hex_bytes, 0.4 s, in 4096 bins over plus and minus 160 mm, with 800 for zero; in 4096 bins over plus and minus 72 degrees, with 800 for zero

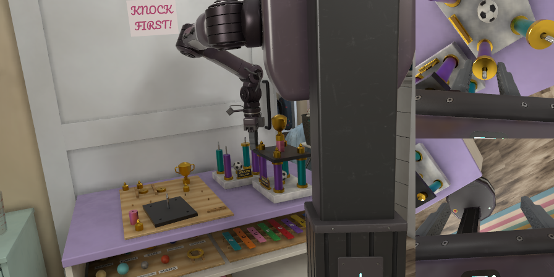R 496 124 1095, 0 100 0, 99 0 -12, 110. L 157 313 1267, 0 100 0, 35 0 94, 37. Base. Camera 459, -2 21 98, 100 9 0

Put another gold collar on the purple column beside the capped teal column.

8008008008008008000007FD8018088028067FF876800800800
